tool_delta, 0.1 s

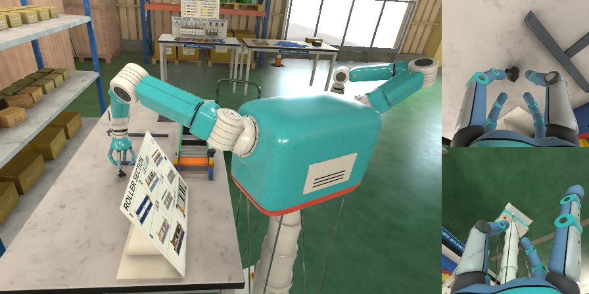R 549 518 1234, -1 100 0, 34 1 -94, 32, tips 0 -23 123, 92 0 112, 0 23 123, -94 0 111. L -376 668 1000, -3 100 -4, -4 4 100, 46, tips 0 30 123, 30 0 124, 0 -30 123, -29 0 123. Base. Camera 1586, 3 49 87, 100 -6 0

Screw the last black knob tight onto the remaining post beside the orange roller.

R500500500500500500501t500500500i504500496m500501500r497500497 L499502503511507497501t500500500i500500500m500500500r499500500 B500500500
